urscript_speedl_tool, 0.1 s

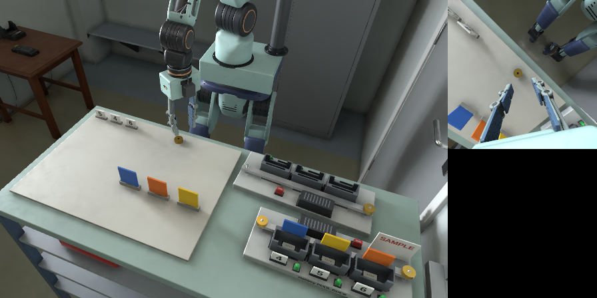R -95 645 766, 1 100 1, 79 -1 62, 50. Base. Camera 1616, 3 70 72, 100 -5 0

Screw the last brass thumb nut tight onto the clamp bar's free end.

speedl(in_tool([0.054, -0.024, 0.097, -0.02, -0.03, -0.07]), a=5)
rq_move(163)
set_base([0.000, 0.000, 0.00])
